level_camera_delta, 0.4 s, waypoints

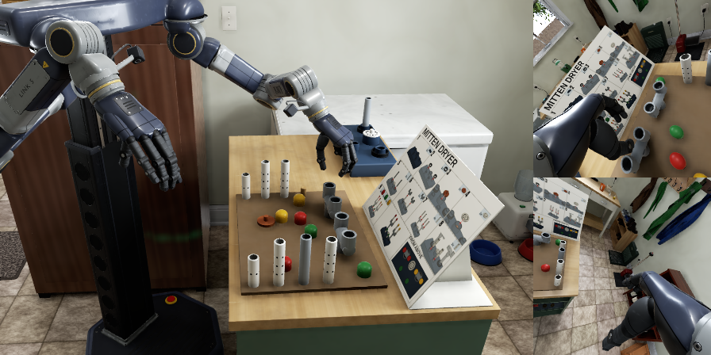R -201 386 732, 0 100 0, 86 0 -52, 96, tips 15 -12 123, 21 106 124, 4 106 125, -13 107 122, -28 104 102. L 178 573 1101, 0 100 0, -85 0 53, 40, tips 15 -20 124, 24 -74 125, 7 -75 126, -10 -40 66, -21 -39 59. Base. Camera 756, 0 48 88, 100 -1 0

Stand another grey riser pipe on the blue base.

R500500500500500500500 L450505357500525499500t500501500m500500500r500500500l501500500 B500500500
